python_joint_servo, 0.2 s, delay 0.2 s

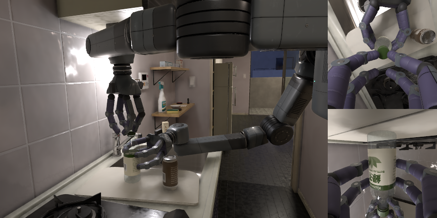R joints 15 15 -25 76 -75 46 0, 695 68 92, 40 91 -13, -92 40 0, 50, tips 22 -34 175, 22 35 175, -22 34 176, -22 -34 175. L joints 90 30 -87 67 -91 92 -161, 705 91 204, 0 -1 -100, -95 31 0, 15, tips 22 19 175, 22 -16 173, -22 -16 175, -22 17 175. Torso joints 587. Camera 352 718 376, 32 -93 -15, -95 -32 -3
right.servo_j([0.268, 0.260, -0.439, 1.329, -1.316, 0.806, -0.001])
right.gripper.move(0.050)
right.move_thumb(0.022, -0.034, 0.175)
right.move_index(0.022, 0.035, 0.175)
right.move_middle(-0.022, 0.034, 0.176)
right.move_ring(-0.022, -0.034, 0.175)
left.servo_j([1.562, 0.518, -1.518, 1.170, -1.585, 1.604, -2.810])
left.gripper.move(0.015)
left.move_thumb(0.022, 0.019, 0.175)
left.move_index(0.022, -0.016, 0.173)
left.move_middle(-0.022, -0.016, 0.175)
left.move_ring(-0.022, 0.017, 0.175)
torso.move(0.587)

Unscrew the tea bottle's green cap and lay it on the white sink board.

right.servo_j([0.274, 0.258, -0.440, 1.322, -1.316, 0.808, 0.002])
right.gripper.move(0.035)
right.move_thumb(0.022, -0.026, 0.173)
right.move_index(0.022, 0.022, 0.172)
right.move_middle(-0.022, 0.022, 0.173)
right.move_ring(-0.022, -0.021, 0.171)
left.servo_j([1.541, 0.508, -1.535, 1.159, -1.601, 1.586, -2.813])
left.gripper.move(0.000)
left.move_thumb(0.022, 0.006, 0.171)
left.move_index(0.022, -0.002, 0.170)
left.move_middle(-0.022, 0.000, 0.169)
left.move_ring(-0.022, 0.001, 0.169)
